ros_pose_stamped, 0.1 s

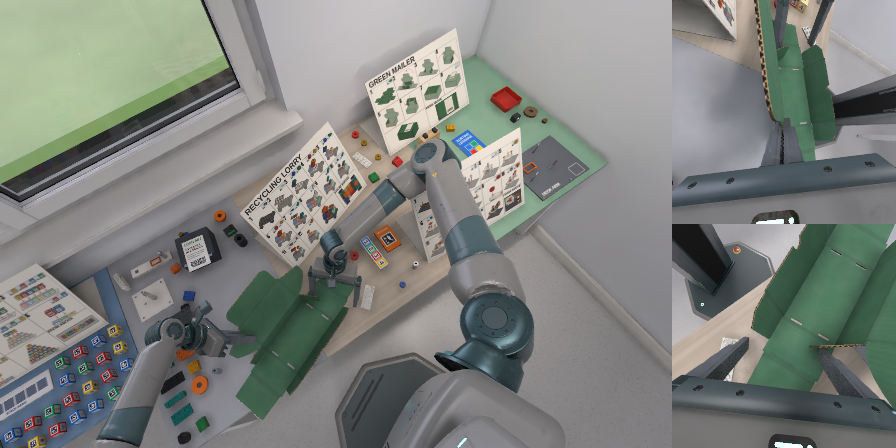R 439 -217 32, -12 34 -93, 94 33 0, 128. L 564 26 134, -40 -34 -85, -91 3 42, 2. Base. Camera 211 -48 1197, 29 -31 -91, -84 -54 -8
right_pose: {position: {x: 0.4392, y: -0.2169, z: 0.0318}, orientation: {x: -0.567, y: -0.803, z: -0.107, w: 0.149}}
right_gripper: {position: 0.1280}
left_pose: {position: {x: 0.5639, y: 0.0257, z: 0.1336}, orientation: {x: 0.697, y: -0.662, z: -0.027, w: 0.273}}
left_gripper: {position: 0.0022}
base: {forward: 0.0000, left: 0.0000, turn_left: 0.000}

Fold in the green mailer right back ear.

right_pose: {position: {x: 0.4386, y: -0.2053, z: 0.0302}, orientation: {x: -0.623, y: -0.770, z: -0.085, w: 0.106}}
left_pose: {position: {x: 0.5627, y: 0.0230, z: 0.1257}, orientation: {x: 0.699, y: -0.659, z: -0.015, w: 0.275}}
left_gripper: {position: 0.0000}
base: {forward: -0.0001, left: 0.0001, turn_left: 0.000}
